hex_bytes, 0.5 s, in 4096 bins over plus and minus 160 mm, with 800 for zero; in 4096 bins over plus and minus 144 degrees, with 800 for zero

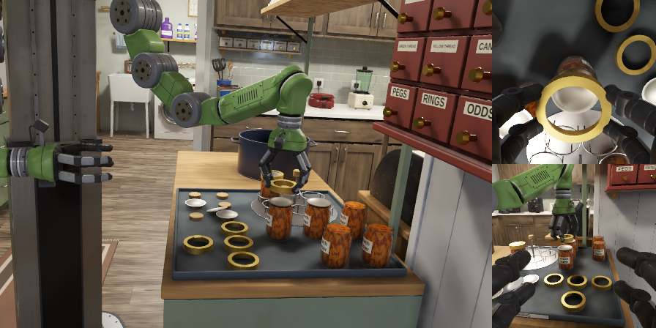R -287 254 862, 96 0 27, 27 0 -96, 81, tips 18 -48 147, 18 48 146, -18 48 146, -18 -49 147. L 119 327 1017, 0 100 0, -92 0 39, 54, tips 19 35 146, 18 -36 146, -18 -36 146, -18 35 146. Base. Camera 485, 2 27 96, 100 -7 0

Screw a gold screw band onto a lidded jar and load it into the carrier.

8008008008008008005B88008008008008008008008008008008008007F980F8E68018027F7B00800800800800800800800800800800800800800800800
